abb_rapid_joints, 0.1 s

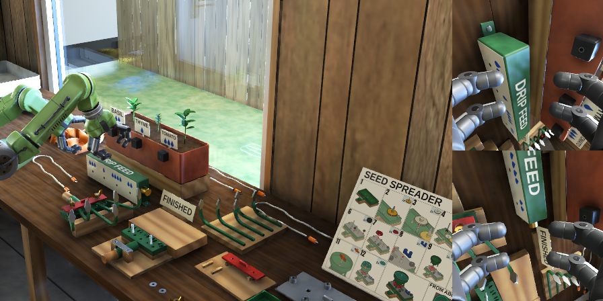R joints 5 -20 66 83 132 131 135, 532 -239 1016, 42 -4 -91, 90 -13 42, 40, tips 18 -28 131, 18 28 131, -18 28 131, -18 -28 130. L joints -22 -17 44 90 155 85 -10, 569 3 960, 66 -26 -71, 73 -3 69, 48, tips 18 32 131, 18 -32 131, -18 -32 130, -18 32 130. Torso joints 743. Base. Camera -454 -1777 1798, 63 66 -40, 73 -68 2
T_ROB_R: MoveAbsJ [5.4,-20.4,66.3,83.2,132.3,131.4,134.6], vmax, fine, tool0;
T_ROB_R: g_MoveTo 40.5;
T_ROB_R: Set_thumb [18.4,-28.2,131.0];
T_ROB_R: Set_index [18.4,28.3,130.6];
T_ROB_R: Set_middle [-18.4,28.3,130.6];
T_ROB_R: Set_ring [-18.4,-28.3,130.2];
T_ROB_L: MoveAbsJ [-22.0,-17.4,44.3,89.5,155.1,84.7,-10.2], vmax, fine, tool0;
T_ROB_L: g_MoveTo 48.0;
T_ROB_L: Set_thumb [18.3,32.3,131.0];
T_ROB_L: Set_index [18.4,-31.6,130.7];
T_ROB_L: Set_middle [-18.4,-31.7,130.3];
T_ROB_L: Set_ring [-18.4,32.0,130.3];
Set_torso [742.7];
Set_base [0.0,0.0,0.0];

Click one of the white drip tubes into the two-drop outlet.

T_ROB_R: MoveAbsJ [5.4,-20.1,67.1,82.9,131.4,132.7,133.8], vmax, fine, tool0;
T_ROB_R: Set_thumb [18.4,-28.1,131.0];
T_ROB_R: Set_index [18.4,28.6,130.7];
T_ROB_R: Set_middle [-18.4,28.6,130.7];
T_ROB_R: Set_ring [-18.4,-28.7,130.6];
T_ROB_L: MoveAbsJ [-21.9,-17.3,44.9,89.7,154.7,85.8,-10.7], vmax, fine, tool0;
T_ROB_L: g_MoveTo 47.7;
T_ROB_L: Set_thumb [18.3,31.6,130.5];
T_ROB_L: Set_index [18.4,-31.7,130.6];
T_ROB_L: Set_middle [-18.4,-31.9,130.2];
T_ROB_L: Set_ring [-18.4,32.1,130.3];
Set_torso [717.2];
Set_base [0.0,-0.2,0.0];
